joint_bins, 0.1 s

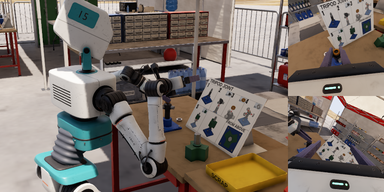R joints 2 47 77 144 -81 88 -12, 338 -362 343, 94 31 -13, 33 -87 36, 128. L joints 75 14 -70 116 -143 79 55, 489 -119 165, 64 -52 -56, -63 -77 0, 29. Torso joints 272. Base. Camera -730 -1340 743, 62 72 -31, 76 -65 0

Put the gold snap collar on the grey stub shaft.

128 128 128 128 128 128 128 255 127 128 127 129 127 128 128 0 128 128 128 128
